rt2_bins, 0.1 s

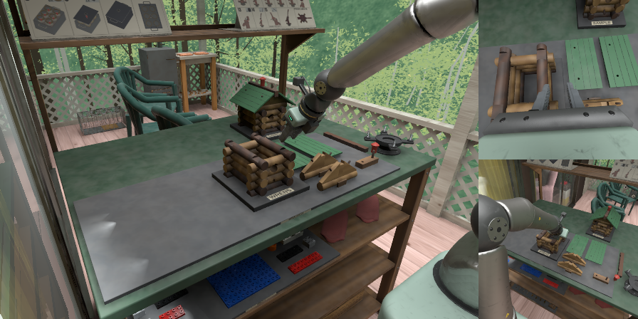R 580 43 158, 59 0 -80, 0 -100 1, 34. Camera -55 643 504, 75 -50 -44, -55 -83 0

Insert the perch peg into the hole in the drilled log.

0 125 115 125 128 142 128 176
